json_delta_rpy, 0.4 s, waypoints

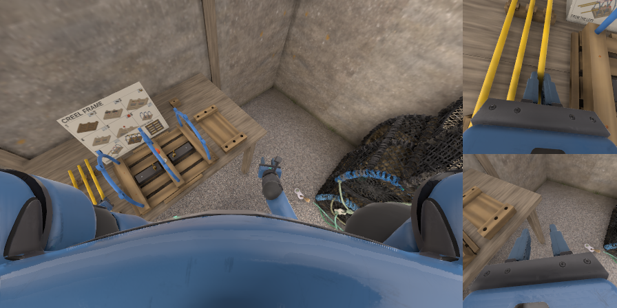R 428 -179 141, 81 -11 -57, -14 -99 0, 40. L 246 634 48, 54 45 -71, 64 -77 0, 13. Base. Head 0 63. Camera 93 1 874, 45 0 -89, 0 -100 0

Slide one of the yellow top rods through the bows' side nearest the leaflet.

{"right": {"position": {"x": 0.0, "y": -0.3, "z": -0.1}}, "left": {"position": {"x": -0.1, "y": 0.0, "z": 30.7}, "rotation": {"roll": 0.0, "pitch": -0.1, "yaw": -0.1}, "grip": 0.00}, "head": {"pan": -0.1, "tilt": 0.0}}
